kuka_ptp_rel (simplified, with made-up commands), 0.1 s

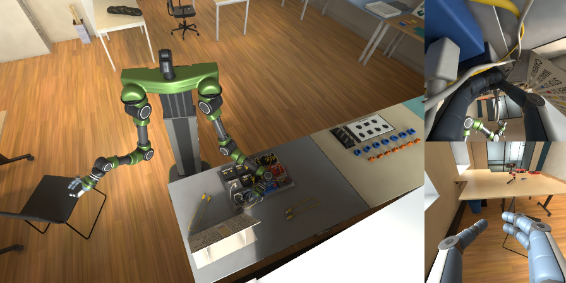R joints 38 7 128 0 -63 100, 462 -631 349, 16 -93 -34, -98 -20 8, 25, tips 0 -21 146, 12 20 147, -12 20 147. L joints 46 18 70 68 -89 135, 506 401 51, 6 -72 -69, 96 -14 24, 0, tips 0 9 143, 12 2 141, -12 -14 146. Torso joints 671. Base. Camera 1078 135 1520, -60 6 -80, 11 99 -1

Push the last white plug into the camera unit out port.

L: SET_thumb({thumb_x 0.0, thumb_y -2.1, thumb_z -1.7})
L: SET_middle({middle_x 0.0, middle_y -3.0, middle_z 3.1})
